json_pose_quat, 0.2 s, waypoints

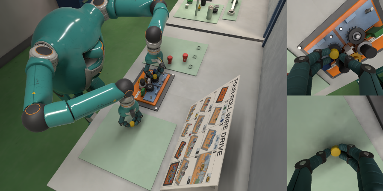R 474 -248 18, 1 1 -100, 59 81 1, 17, tips 0 -18 146, 12 16 147, -12 16 147. L 473 35 70, -1 0 -100, -66 -75 0, 18, tips 0 18 145, 12 -18 146, -12 -17 146. Base. Camera 768 -661 786, -31 57 -76, 91 41 -6
{"right": {"position": [0.474, -0.248, 0.018], "rotation": [0.002, 0.309, 0.951, 0.005], "gripper": 0.017, "thumb": [0.000, -0.018, 0.146], "index": [0.012, 0.016, 0.147], "middle": [-0.012, 0.016, 0.147]}, "left": {"position": [0.473, 0.035, 0.070], "rotation": [0.001, -0.936, 0.353, 0.003], "gripper": 0.018, "thumb": [0.000, 0.018, 0.145], "index": [0.012, -0.018, 0.146], "middle": [-0.012, -0.017, 0.146]}, "base": [0.000, 0.000, 0.000]}

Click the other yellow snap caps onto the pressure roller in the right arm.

{"right": {"gripper": 0.000, "thumb": [0.000, -0.001, 0.139], "index": [0.012, 0.004, 0.142], "middle": [-0.012, 0.005, 0.142]}, "left": {"position": [0.480, 0.050, 0.093], "rotation": [0.001, -0.942, 0.337, 0.003], "gripper": 0.021, "thumb": [0.000, 0.020, 0.145], "index": [0.012, -0.020, 0.146], "middle": [-0.012, -0.019, 0.146]}}
